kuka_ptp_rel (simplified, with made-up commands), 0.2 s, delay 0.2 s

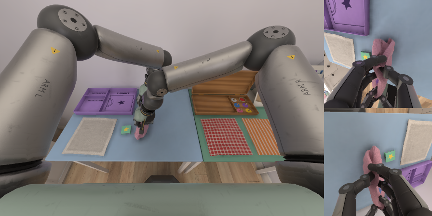R joints 105 9 -107 114 -54 -5 106, 426 112 941, 14 34 -93, 0 94 34, 4, tips 0 -15 142, 23 -13 140, 0 6 148, -23 -4 145. L joints 113 -2 -132 78 -76 34 -110, 547 111 942, -14 33 -93, 0 -94 -33, 4, tips 0 10 144, 23 9 140, 0 -11 148, -23 -1 145. Torso joints 724. Base. Head 0 52. Camera 131 0 1444, 62 0 -79, 0 -100 0

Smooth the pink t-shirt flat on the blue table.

R: PTP_REL {A1 0.21, A2 1.06, A3 -0.20, A4 0.95, A5 -0.47, A6 0.12, A7 -0.28}
R: GRIP(0.0)
L: PTP_REL {A1 -0.33, A2 -0.69, A3 0.58, A4 -0.74, A5 0.20, A6 0.29, A7 0.37}
L: GRIP(0.0)
